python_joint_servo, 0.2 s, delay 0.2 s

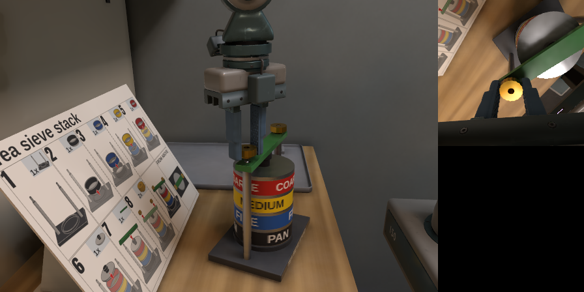R joints 12 4 20 117 -2 59 59, 441 53 211, 0 0 -100, -76 -65 0, 29. Torso joints 476. Base. Camera 406 553 397, 14 -93 -34, -99 -14 -3
arm.servo_j([0.202, 0.076, 0.354, 2.042, -0.029, 1.026, 1.025])
arm.gripper.move(0.029)
torso.move(0.476)
base.move(0.000, 0.000, 0.000)

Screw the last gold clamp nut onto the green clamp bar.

arm.servo_j([0.186, 0.081, 0.337, 2.052, -0.027, 1.011, 1.259])
arm.gripper.move(0.019)
